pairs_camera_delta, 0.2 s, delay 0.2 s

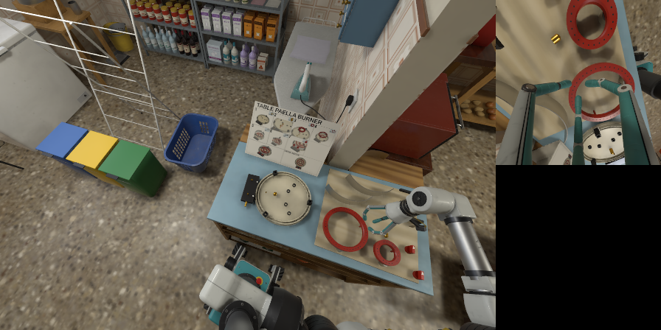R 532 251 867, -10 49 86, -96 16 -21, 32, tips 0 -23 200, 20 11 200, -19 11 200. Base. Camera 1803, -1 -48 -88

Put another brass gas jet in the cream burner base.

position x=+73 y=+26 z=-13 rotation rx=-6.7 ry=+27.0 rz=+47.7 grip=+1 index index_x=+0 index_y=+0 index_z=+0 middle middle_x=-1 middle_y=+0 middle_z=+0 | base forward=+0 left=+0 turn_left=+0.0
